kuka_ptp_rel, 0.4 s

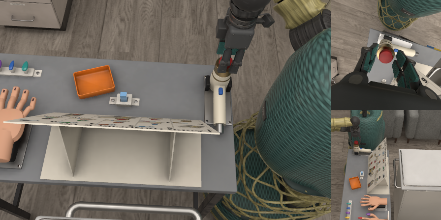R joints 125 39 102 135 133 92 -84, 354 -44 151, 0 1 -100, -8 100 1, 49. Torso joints 396. Camera 489 485 844, 2 -46 -89, -99 -11 4

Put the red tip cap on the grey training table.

PTP_REL {A1 0.15, A2 0.02, A3 0.10, A4 -0.19, A5 0.21, A6 0.16, A7 -0.10}
GRIP(22.9)
